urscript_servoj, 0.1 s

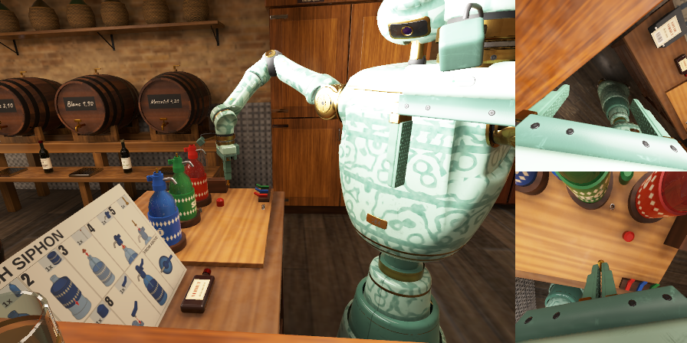R joints 7 116 -33 116 -93 61 11, 309 -504 170, 1 0 -100, -25 -97 0, 5. L joints 134 48 -109 94 157 -122 85, 464 282 409, 0 0 -100, 0 -100 0, 110. Torso joints 367. Base. Camera 775 401 531, -52 -79 -33, -83 56 -4
servoj([0.1298, 2.0212, -0.5825, 2.0269, -1.6224, 1.0603, 0.1983]) # right
rq_move(244) # right
servoj([2.3421, 0.8438, -1.9096, 1.6419, 2.7472, -2.1297, 1.4896]) # left
rq_move(0) # left
set_torso([0.367])
set_base([0.000, 0.000, 0.0000])

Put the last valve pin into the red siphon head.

servoj([0.1500, 2.0597, -0.5445, 1.8411, -1.4864, 1.2026, 0.1474]) # right
rq_move(255) # right
